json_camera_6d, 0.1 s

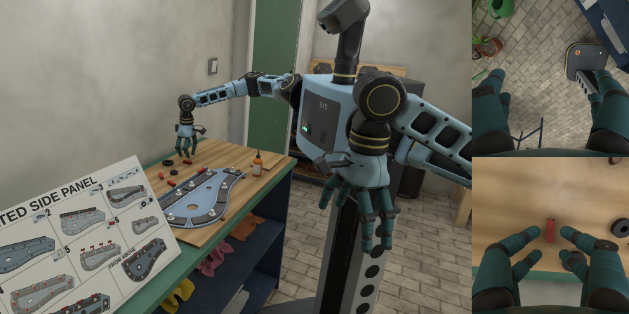R -214 -17 1477, -4 92 38, -37 34 -87, 24, tips 19 -20 131, 19 20 131, -19 20 131, -19 -20 131. L 203 111 591, -4 92 38, -29 -38 88, 112, tips 19 66 131, 19 -66 131, -19 -66 131, -19 66 131. Base. Camera 1444, 5 -92 -38
{"right": {"position": [-0.214, -0.017, 1.477], "rotation": [0.928, 0.179, -0.325, -0.369, 0.338, -0.866], "gripper": 0.024, "thumb": [0.019, -0.020, 0.131], "index": [0.019, 0.020, 0.131], "middle": [-0.019, 0.020, 0.131], "ring": [-0.019, -0.020, 0.131]}, "left": {"position": [0.203, 0.111, 0.591], "rotation": [-0.955, 0.073, -0.287, -0.292, -0.379, 0.878], "gripper": 0.112, "thumb": [0.019, 0.066, 0.131], "index": [0.019, -0.066, 0.131], "middle": [-0.019, -0.066, 0.131], "ring": [-0.019, 0.066, 0.131]}, "base": [0.000, 0.000, 0.000]}

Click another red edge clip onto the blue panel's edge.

{"right": {"position": [-0.214, -0.018, 1.477], "rotation": [0.928, 0.185, -0.324, -0.370, 0.341, -0.864], "gripper": 0.025, "thumb": [0.019, -0.021, 0.131], "index": [0.019, 0.020, 0.130], "middle": [-0.019, 0.020, 0.131], "ring": [-0.019, -0.020, 0.131]}, "left": {"position": [0.203, 0.111, 0.591], "rotation": [-0.955, 0.073, -0.287, -0.293, -0.379, 0.878], "gripper": 0.112, "thumb": [0.019, 0.066, 0.131], "index": [0.019, -0.066, 0.131], "middle": [-0.019, -0.066, 0.131], "ring": [-0.019, 0.066, 0.131]}, "base": [0.000, 0.000, 0.000]}
